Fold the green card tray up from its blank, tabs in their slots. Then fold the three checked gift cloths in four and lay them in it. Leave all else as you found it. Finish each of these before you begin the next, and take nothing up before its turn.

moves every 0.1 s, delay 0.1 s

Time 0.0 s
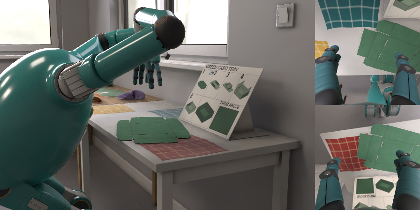C510 R489542580501600500463500593126t500425646i512574647m488574647e509499510 L497553680499600500537500407126t500575645i512426647m488426647e431506714

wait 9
Rt500501500i500499500m500499500 Lt500499500i500501500m500501500
R502502502500498500500t500509500i500491500m500491500 L500502498499498500500t500491500i500509500m500509500
R505505505500495500500t500512500i500488500m500488500 L499503496499495501500t500488500i500512500m500512500
R506506506500494500500t500511500i500489500m500489500 L499504495498494501500t500489500i500511500m500511500
R507507507500493500500t500508499i500490499m500490499 L500505494498493501500t500491500i500511500m500511500
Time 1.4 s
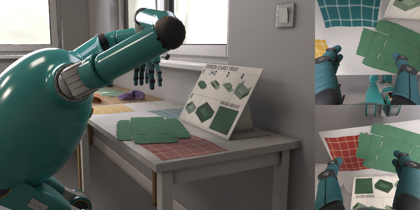C510 R490543581501600500460500592116t500433646i512566647m488566647e510500511 L496553680499600499540499409117t500568646i512434647m488434647e431506714

R507507508500492500500t500507500i500489500m500489500 L499506494498493501500t500493500i500511500m500511500
R508508508500492500500t500506500i500489500m500489500 L499506493497492502500t500494500i500511500m500511500
R509508508500492500500t500506500i500488500m500488500 L499506493497491502500t500494500i500511500m500511500
R509509509500491500500t500507500i500489497m500489497 L499506492497491502500t500494500i500511500m500511500
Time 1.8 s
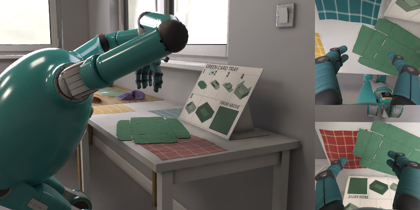C510 R493546584501600500450500587094t500442646i512553647m488553647e512502514 L496556677497600495550497413094t500558646i512447647m488447647e432507714

R509509510500490500500t500508500i500489493m500489493 L499507491497491501500t500493500i500511500m500511500
R510509510501490500500t500508500i500488487m500488487 L499507491497490501500t500492500i500511500m500511500
R510510510501489500500t500508497i500488486m500488486 L498508491497490502500t500491500i500512500m500512500
R511510510500489500500t500509494i500490490m500490490 L499508491496490502500t500491500i500512500m500512500
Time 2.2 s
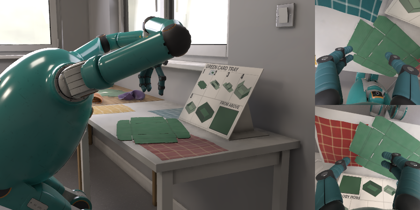C510 R497550588501600500438500579070t500450646i512538640m488538640e515505517 L495559673496599490562495422074t500550646i512459647m488459647e432508714

R511510511500489500500t500509490i500497495m500497495 L499508491496489502500t500491500i500505500m500505500
R511511512500489499500t500511488i500497499m500497499 L499508491496489502500t500491500i500506500m500506500
R511511512500489499500t500511489e504505509 L498508490496489502500t500489500
R511511511500488500500t500508497i500497499m500497499e503504509 L498508490497489502500t500499499i500502499m500502499
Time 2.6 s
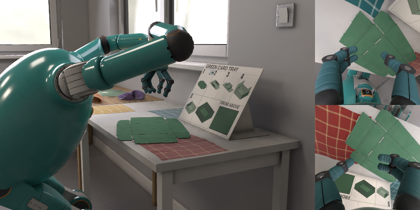C510 R502554593501600500426500567050t500463637i512530631m488530631e517509521 L495562669495599484574493433054t500540646i512469647m488469647e433509715

R512511511500488500500t500506503i500492498m500492498 L498508490496488502500t500491498i500509498m500509498
R512512511500488500500t500496502i500500501m500500501 L499509489496488502500t500496500i500501500m500501500
R512511512501488500500t500499497i500502501m500502501 L499509490496488502500t500492499i500504499m500504499e498500501
R512511512501488500500t500500495 L498509490496488502500t500484496i500509498m500509498
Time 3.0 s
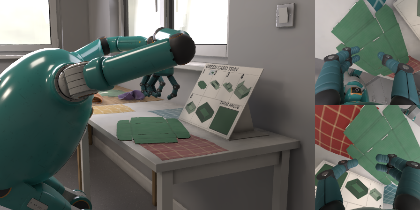C510 R507559598500600500415500553037t500470634i512524630m488524630e519512525 L494566664495597478585493448039t500531645i512475646m488475646e432510715

R512511512500488500500i500502500m500502500 L498508490496488502500t500499500i500498500m500498500
R511511512500488500500t500503498i500496498m500496498 L498509490496489502500
R511511511500489500500t500501500i500500499m500500499 L498508490496489502500
R511511511500489499500i500501500m500501500 L498508490497489502500i500496501m500496501
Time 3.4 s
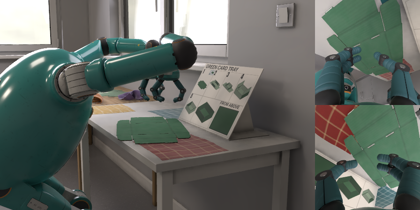C510 R512564603500600500407500536040t500470629i512527630m488527630e520516530 L493570660496596472593493464033t500525644i512476646m488476646e432511716

R511511511500489499500i500502501m500502501 L499508490497489502500
R511510511501489500500 L499508491496489502500
R511510510501489500500 L498508491496490502500
R510510510500490500500 L498507491497490502500
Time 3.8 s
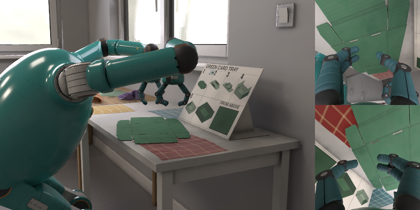C510 R517568608500600500402500521040t500471630i512528630m488528630e522519534 L493573655498594467598495480039t500529645i512472647m488472647e431512716

R509509510500490500500 L499507492497490501500
R509508509500491499500 L499507492497491501500
R509508508500491499500 L498506492497492502500
R508508508500492500500 L498506493497492502500
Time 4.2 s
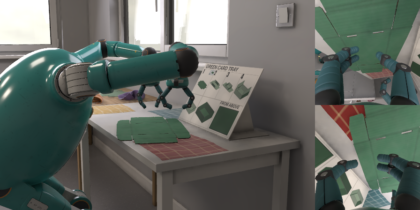C510 R521572612500600500400500506040t500471630i512528631m488528631e522522538 L492576651501593462600497495039t500529645i512472647m488472647e431514717

R507508508500492500500 L499506494497492501500
R507507507500493500500 L499505494498493501500
R506506506500494500500e500500505 L499504494498494501500e500497499
R505505505501495500500 L499504495498495501500
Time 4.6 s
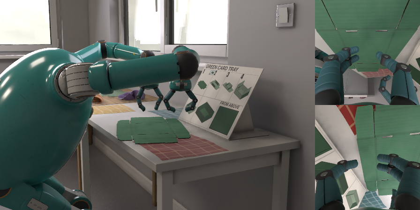C510 R525576615500600500400500494040t500471630i512528631m488528631e522525541 L491578648504591459600499506039t500529645i512472647m488472647e430515718

R503502503501497500500
R501501501 L500501499500499500500
hold
hold
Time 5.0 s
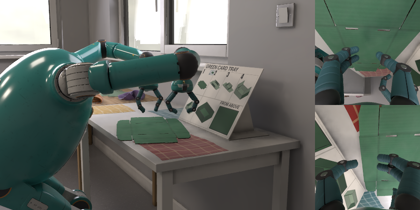C510 R526577617500600500401500489040t500471630i512528631m488528631e522525542 L491580647505591458599500511039t500529645i512472647m488472647e430514717

R500503500 L500501498t500496500i500504500m500504500
R501506500499500501500 L500503496t500489500i500512500m500512500
R501509501499500502500 L501506494499500500500t500489500i500512500m500512500
R500511501500500503500 L501507493t500497499i500503499m500503499
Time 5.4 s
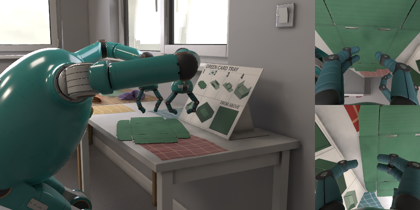C510 R526578617499600500401499489040t500471630i512528631m488528631e522525543 L491580646505591458599500511033t500525645i512476647m488476647e431514717

R500512501500500503500 L501507492499500500500t500486495i500511496m500511496
R500512501500500503500 L501507492499500500500t500497499i500503499m500503499
R500513501500500503500 L501508492498500500500t500487496i500511497m500511497
R500513501500500503500 L501508491t500482491i500516494m500516494
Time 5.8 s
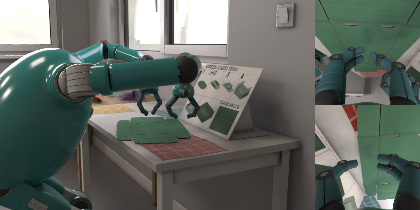C510 R526583617495600499401495489040t500471630i512528631m488528631e523529544 L492583643505590457599500511010t500513643i512486645m488486645e433515716

R500513501499500503500 L501508491499500500500t500501501i500499501m500499501
R500513501499500503500 L501507491499500499500t500497500i500503500m500503500
R500512500500500503500 L501507492t500513506i500490504m500490504
R500511500500500502500 L501507493499500500500t500509504
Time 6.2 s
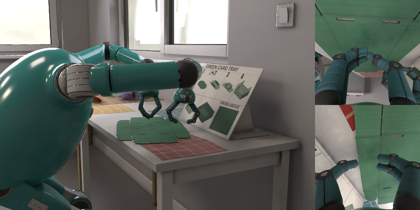C510 R526589618490599498401490489040t500471630i512528631m488528631e523532545 L492586639505589455599500511000t500507641i512492644m488492644e436517716

R501509501500500502500 L501506494
R500508501 L501504495499500500500
R500504500500500501500 Li500499501m500499501
R500501500
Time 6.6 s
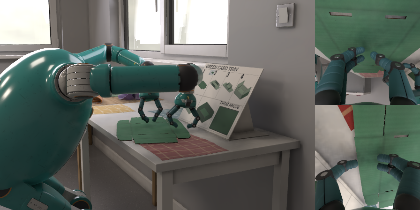C510 R526593618487599498401487489040t500471630i512528631m488528631e523535545 L492589636505589454599500511013t500516645i512485646m488485646e438518715

L500500500
hold
L500501500
L500502500
L500504500
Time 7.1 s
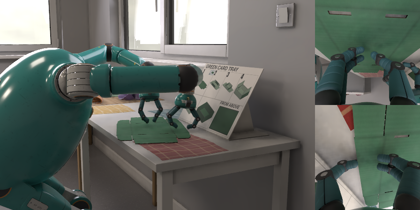C510 R526593618487599498402486489040t500471630i512528631m488528631e523536545 L493589636505588454599500511014t500516645i512485647m488485647e438518715

L500505500
L500505500
L500504500
L500504500
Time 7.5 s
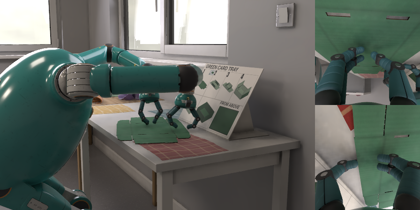C510 R526593618487599498402487489040t500471630i512528631m488528631e523535545 L493591636505588453599500511014t500516645i512485647m488485647e439519715

L500505500
L500505500
L500505500
hold
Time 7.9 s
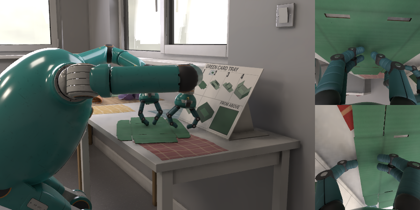C510 R526593618487599498402487489040t500471630i512528631m488528631e523535545 L492592636505588453599500511014t500516645i512486646m488485647e439520715

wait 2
R500501500
R500502500 Li500499502
hold
R501502500
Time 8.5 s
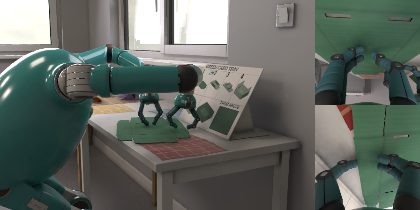C510 R526594618487599498402487489040t500471630i512528631m488528631e523536545 L492592636505588454599500511014t500516645i512486646m488485647e439520715

Li500498502
R501502501
R500502501
R500502500 L501504500
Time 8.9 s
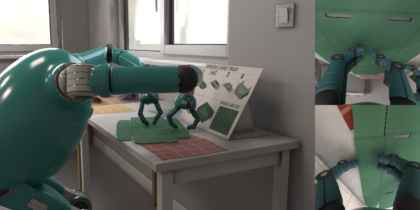C510 R526594618487599498402487489040t500471630i512528631m488528631e523536545 L492592636505588454599500511014t500516645i512486646m488485647e439520715

R500502500
R501502500 Li500498502
R501502500
Li500497502
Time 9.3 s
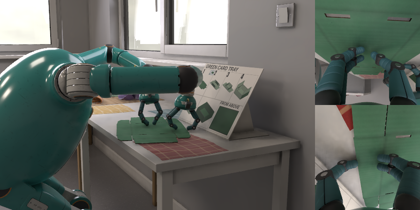C510 R526595618487599498402487489040t500471630i512528631m488528631e523536545 L492592636505588454599500511014t500516645i512485646m488485647e439520715

R500501500 L500504500
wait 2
R501501500
R502502500
R503502500
R504501500
hold
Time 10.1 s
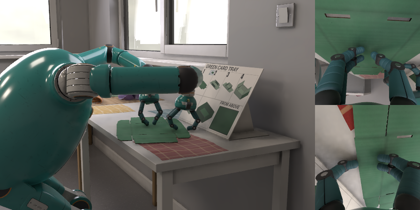C510 R527595618487599498402487489039t500471629i512528631m488528631e523537545 L492592636505588454599500511014t500516645i512485646m488485647e439520715

R501501501
hold
R501502500
Li500496502
R500502500
R500502500
hold
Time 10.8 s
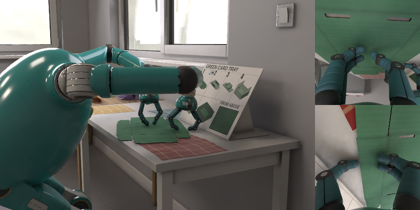C510 R528596618487599498401487489039t500471629i512528631m488528631e523537545 L492592636505588454599500511014t500516645i512485646m488485647e439520715

hold
Rt500499501
hold
Rt500498501
hold
R500502500 Li500496503
R499502500
R498502500
R498502500 Li500495502
R498502500
R498502500 L500504500
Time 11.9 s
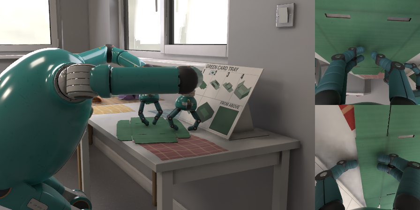C510 R527596618487599498401487489041t500470629i512528631m488528631e523537545 L492592636505588454599500511014t500516645i512485647m488485647e439520715

R497502500t500500501
R497502499 L500504500
R497502499
Rt500501501
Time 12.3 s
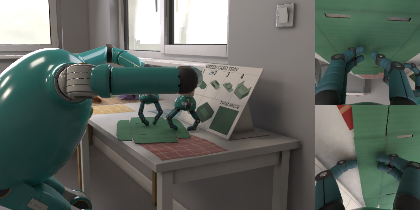C510 R526595618487599499401487489041t500470629i512528631m488528631e523537545 L492592636505588454599500511014t500516645i512485647m488485647e439520715

R498502500
R497502499t500502501
R497502499
hold
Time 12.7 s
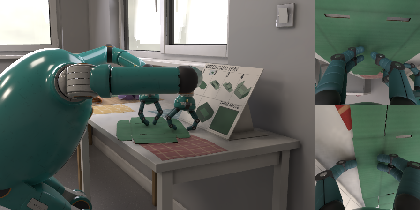C510 R526595618488599499401487489042t500469630i512528631m488528631e523537545 L493592636505588454599500511014t500516645i512485647m488485647e439520715

R498502500t500503500
Rt500504500
hold
Rt500505500 Li500496501
hold
Rt500505499
hold
R500499500500500499500 Li500497502
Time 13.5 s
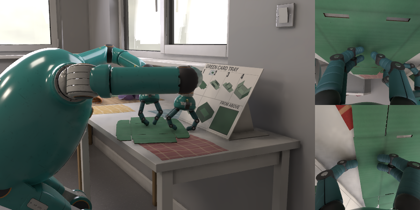C510 R526595618487599499401487489040t500471630i512528631m488528631e523537545 L493592636505588454599500511015t500516645i512484646m488485647e439520715

R498496499 Li500498502
R497494499500500498500 L500504500
R497494500500500497500
R498494500500500497500t500503498
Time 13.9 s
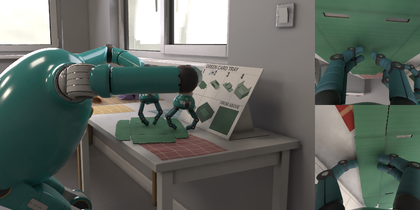C510 R525594617490599499401489489039t500472630i512528631m488528631e523536544 L493592636505588454599500511015t500516645i512484647m488485647e439520715

R499494500500500496500t500500499
R499494500501500496500t500497500 Li500499502
R498495500501500497500
R498495500500500497500
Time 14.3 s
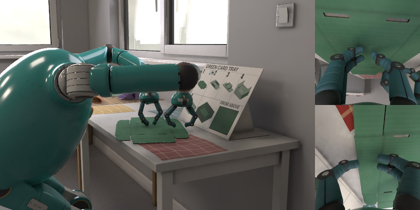C510 R525592617495600499401495489038t500473629i512528631m488528631e523534544 L492592636505588454599500511015t500516645i512484647m488485647e439520715

R498495500500500496500 Li500499501
R498496500500500496500
R498496500501500497500
R498496500501500497500
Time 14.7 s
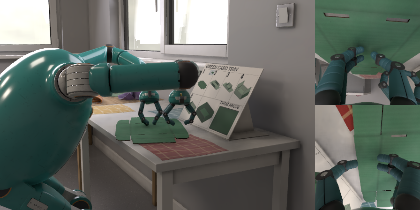C510 R524589617501600499401501489040t500471629i512528631m488528631e523532543 L492592636505588454599500511015t500516645i512484647m488485647e439520715

R497495500500500497500
R496496499500500497500
R496496500500500496500
R497496500500500496500 Li500500501
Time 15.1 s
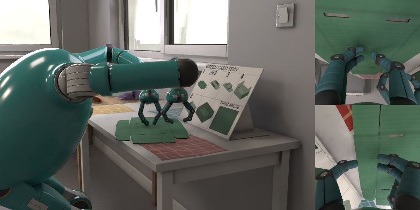C510 R522587617505600500401505489040t500471629i512528631m488528631e523531543 L492592636505588454599500511015t500516645i512484647m488485647e439520715

R496497500500500497500
R497498499501500498500
R499499500
hold
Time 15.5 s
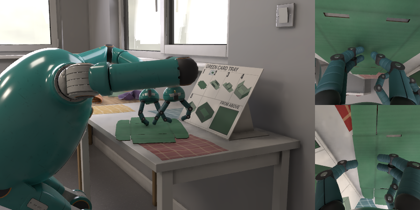C510 R521586617510599501401511489040t500471629i512528631m488528631e523529542 L492592636505588454599500511015t500516645i512484647m488485647e439520715

Li500500501
hold
L500506500
L500507500
L501508501i500500501
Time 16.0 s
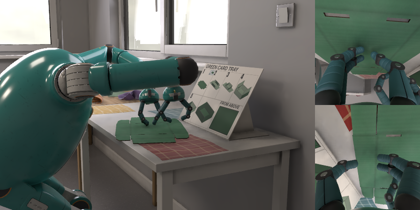C510 R521586617511599501401511489040t500471629i512528631m488528631e523529542 L492592636505588454599500511014t500516645i512485646m488485647e439520715

L501509501
hold
L501510501
Li500500502
hold
hold
Li500500503
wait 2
R503501502499500501500 Li500499503
R505502503499500502500
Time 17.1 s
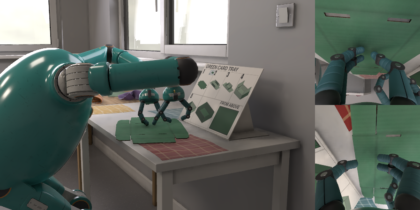C510 R521586617510599501401511489040t500471629i512528631m488528631e523529542 L492592636505588454599501511014t500516645i512485646m488485647e439520715

R506503504500500503500
R507504504500500504500 Li500499503
R507504505499499505500
R507506505499500505500
